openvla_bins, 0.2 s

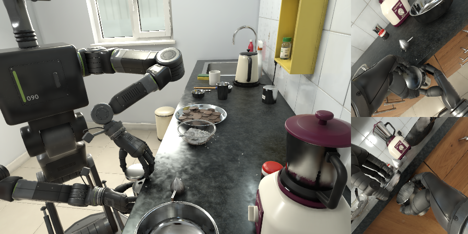R -110 253 792, 84 -20 50, 54 32 -78, 68, tips 15 6 124, 21 88 125, 4 89 125, -13 89 122, -28 89 109. L -133 185 761, 6 91 42, -94 -10 34, 72, tips 15 -2 124, 22 -89 125, 4 -89 125, -13 -82 121, -28 -84 109. Camera 1410, -6 -90 -42

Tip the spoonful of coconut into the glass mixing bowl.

128 128 128 128 128 128 141 128 128 128 128 128 128 128 128 128 128 128 128 128 128 128 140 127 124 128 128 128 151 128 128 128 128 128 128 128 128 128 128 128 128 128 128 128
